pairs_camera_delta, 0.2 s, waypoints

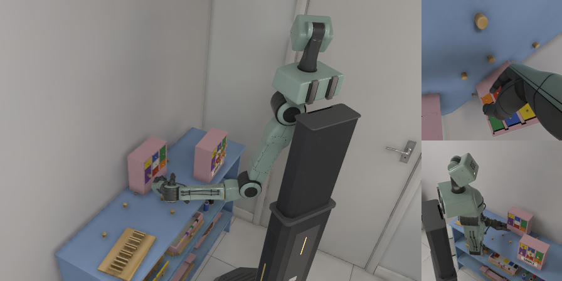R -214 189 1921, 18 -49 85, -77 46 43, 19, tips 20 30 148, 20 83 150, 8 52 90, -14 48 79. Base. Camera 1375, 8 -82 -57

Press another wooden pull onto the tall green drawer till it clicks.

position x=+3 y=-1 z=+2 rotation rx=-3.4 ry=+1.0 rz=+8.5 grip=-1 thumb thumb_x=+0 thumb_y=+0 thumb_z=+0 index index_x=+0 index_y=+0 index_z=+0 middle middle_x=+0 middle_y=+0 middle_z=-1 ring ring_x=+0 ring_y=+0 ring_z=+0
